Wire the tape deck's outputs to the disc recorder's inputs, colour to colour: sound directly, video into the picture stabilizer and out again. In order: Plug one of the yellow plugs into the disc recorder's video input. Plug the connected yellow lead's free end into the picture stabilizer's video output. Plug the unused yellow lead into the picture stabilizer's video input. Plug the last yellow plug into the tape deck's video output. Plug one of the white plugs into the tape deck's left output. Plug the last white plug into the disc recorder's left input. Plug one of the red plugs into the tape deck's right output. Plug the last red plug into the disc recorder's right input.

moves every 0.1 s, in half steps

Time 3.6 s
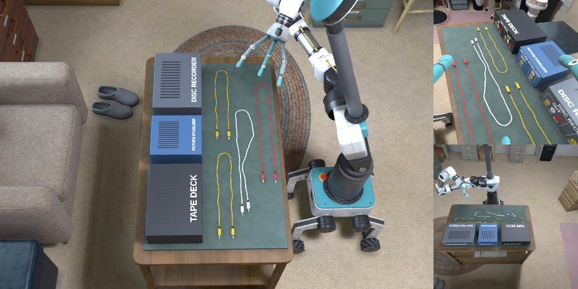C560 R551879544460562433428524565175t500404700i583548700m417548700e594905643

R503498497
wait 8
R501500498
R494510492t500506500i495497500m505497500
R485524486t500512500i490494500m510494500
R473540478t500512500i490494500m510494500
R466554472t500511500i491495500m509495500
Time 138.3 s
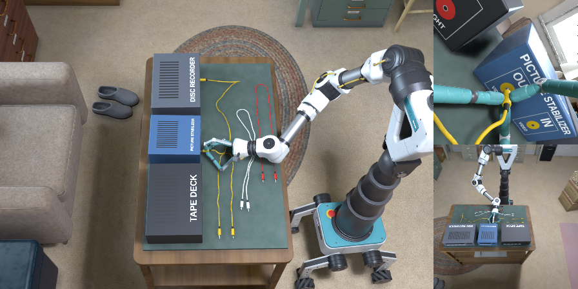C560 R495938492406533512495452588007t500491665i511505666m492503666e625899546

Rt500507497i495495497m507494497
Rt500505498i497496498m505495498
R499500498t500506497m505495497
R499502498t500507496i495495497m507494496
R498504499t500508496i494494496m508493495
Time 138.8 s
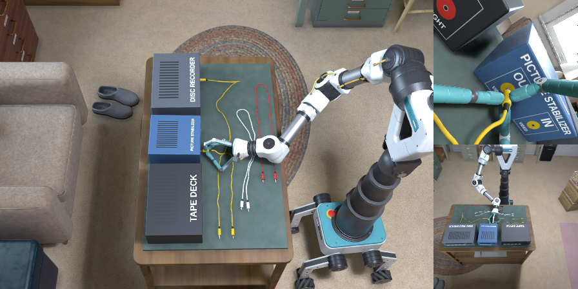C560 R495938492406532512495452588007t500491665i511505666m492503666e625899545

R498506499t500508495i493494495
R498506499e494496500
R496506499i493494496e494496500
Re494498500
hold
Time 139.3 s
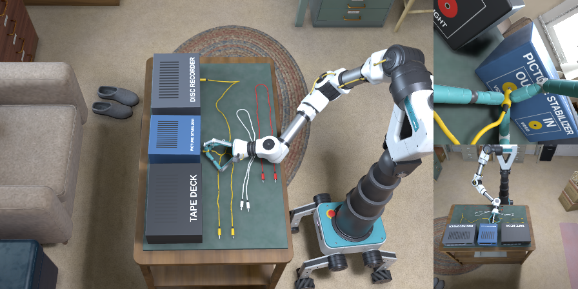C560 R494939492406532512495452588007t500491665i511506664m491503666e624899545

hold
Rm509494494
hold
hold
R498502499
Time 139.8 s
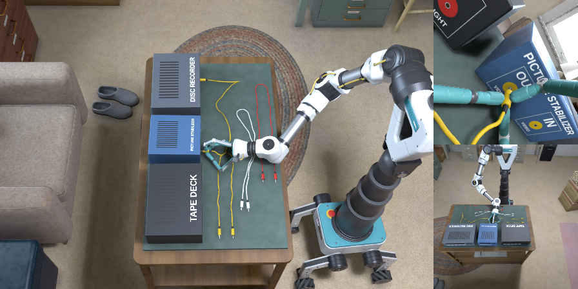C560 R494939492406532512495452588007t500492664i511506664m491502666e624899545

hold
R498504499t500508496i494493498m510495494
hold
R496504499
R496500499
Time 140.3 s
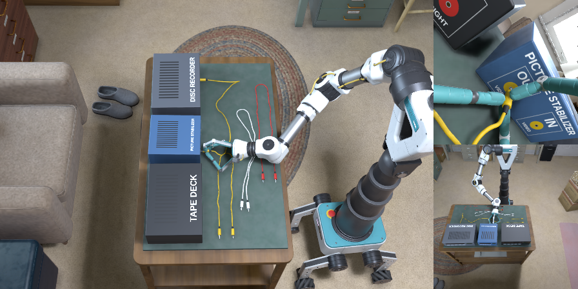C560 R494940492406532512495452588008t500493664i514505665m491503666e624899545

R494500498
R494498498t500506497i490495496m511494493
hold
hold
R498498501t500504498i491495497m509496495
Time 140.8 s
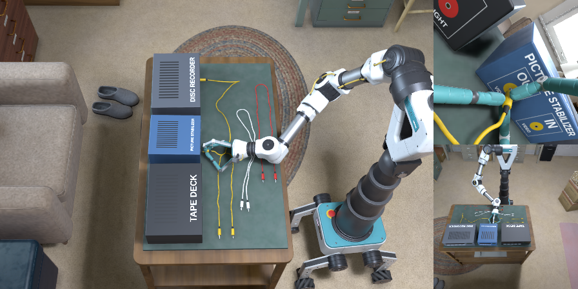C560 R494940492406532512495452588007t500493664i513505665m491503666e624899545

R500498500t500503499i493496498m507497496
R502500501t500502500i494497498m506497497
R502500501t500501500i495498498m505497497
R502498501t500501500
R502498501i495499499m504498498
